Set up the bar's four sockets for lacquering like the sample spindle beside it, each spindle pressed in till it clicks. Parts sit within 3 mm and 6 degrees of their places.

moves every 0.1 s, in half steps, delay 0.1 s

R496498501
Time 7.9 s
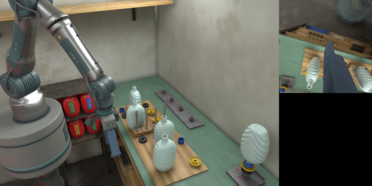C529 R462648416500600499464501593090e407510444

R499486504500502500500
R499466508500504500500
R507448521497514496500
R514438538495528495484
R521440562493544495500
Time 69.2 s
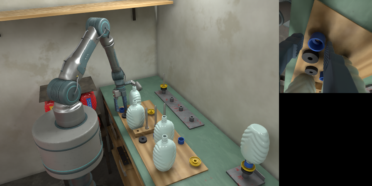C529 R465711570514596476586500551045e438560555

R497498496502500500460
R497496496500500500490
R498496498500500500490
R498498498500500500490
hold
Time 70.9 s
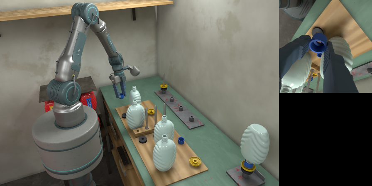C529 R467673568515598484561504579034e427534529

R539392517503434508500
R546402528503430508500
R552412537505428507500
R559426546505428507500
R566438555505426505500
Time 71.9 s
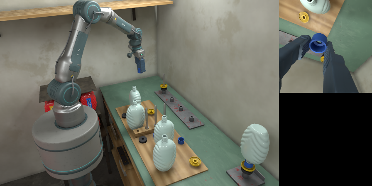C529 R500642595510599506447500585034e436536526

R581510583510454497500
R583516583509462495500
R582522581509468493500
R580526582509474493500
R580528580511478490500
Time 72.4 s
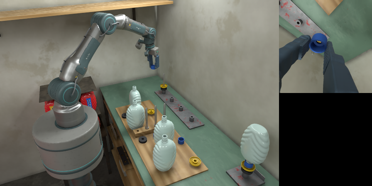C529 R521647616509598515422498562034e452555540

R577530576511484490500
R573530570511488490500
R556526555509494491500
R540518537507498493500
R518506516
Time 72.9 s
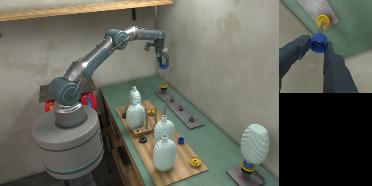C529 R538655632514597522416499555034e463578549

hold
hold
R497498496
R497502496
R495516493500500498500
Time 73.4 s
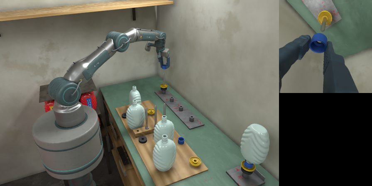C529 R539656633515596523416500555034e463579550

R492528489
R495538491500500498500
R497542496
R498544498
R498542498
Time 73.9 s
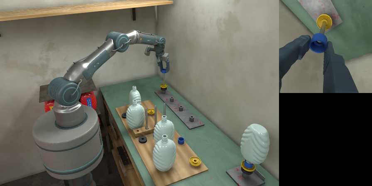C529 R538667632515596522416501555034e464580550

R499548496
R499558494
R499570496
R499572496
R499564496
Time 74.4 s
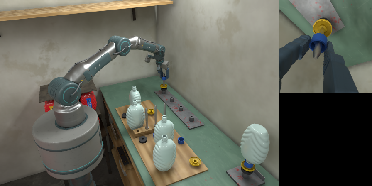C529 R538682632515596523416500555034e466587552

R499548496
R499534496
R499524496
R499512496
hold
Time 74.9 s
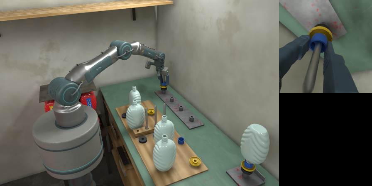C529 R538692632515596523416501555034e467592553

hold
R499496496500500500514
hold
hold
hold
hold
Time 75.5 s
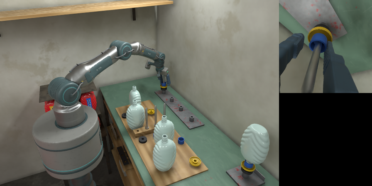C529 R538692632515596523416500555048e467592554

hold
R499496494
R495492495
R491482491
R488468486
R481454478
R474442473502502500500
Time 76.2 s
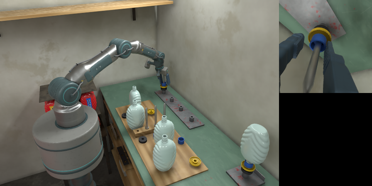C529 R536687630515596523416501555048e465585552

R461440481508504501500
R445446498519508503500
R437454523531516502500
R436456547542526498500
R452460557546532494512
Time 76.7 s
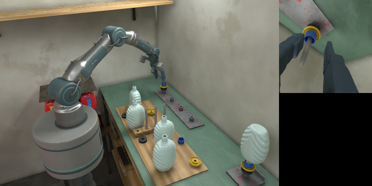C529 R524675632518591537421491561048e456565547

R475464552545538488500
R494470543540542484522
R510474529536550481500
R524476513531556475513
R531482490524562472500
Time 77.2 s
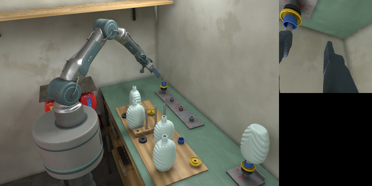C529 R521668644546569555445473579075e446560550

R532488467518566471508
R527494446510568470500
R518498429504568471500
R502502417496568474500
R489506409493570477500
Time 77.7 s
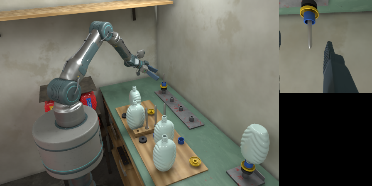C529 R527666633585548523490472595088e439567560

R470508405489570479500
R452510404485570482500
R432510407480570485500
R415514413478570489500
R401516427479570495500
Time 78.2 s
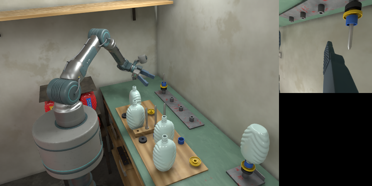C529 R514669607585532457550482585088e433582571

R393516441480566499500
R393518457480560503500
R403520469485552506500
R430518480491538505500
R458514486496524503500
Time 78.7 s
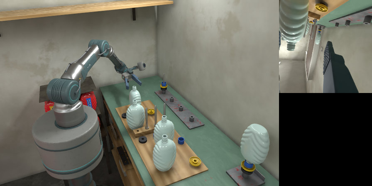C529 R489674597553525419584494553088e430599578

R480508491500512500500
hold
R500498498500502500500
hold
hold
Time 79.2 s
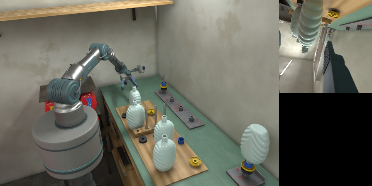C529 R486676596548524416587495548088e431602578

R505500481
R513506462
R520512441
R524516428
R525516422
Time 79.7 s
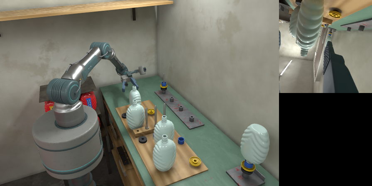C529 R489678587548524416587495549088e434596576

R523516422
R519514435
R515512447
R511506462
R506504471502500500460
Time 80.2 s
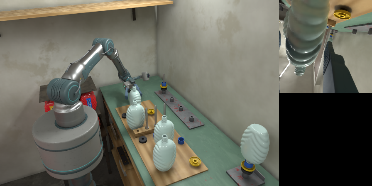C529 R495683570548524416587495549088e439591572

R499500482502500500460
R494500489500500500460
hold
R499498496500500500460
R499500496500500500490
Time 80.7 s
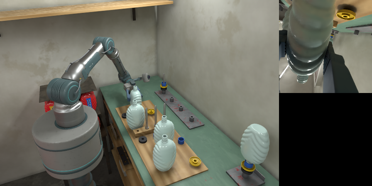C529 R495683568548525416587495549075e439590571

R499500496500500500490
R499500496500500500490
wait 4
R499480496
R503460495500498502500
R520442495497486507500
R538440497492472513500
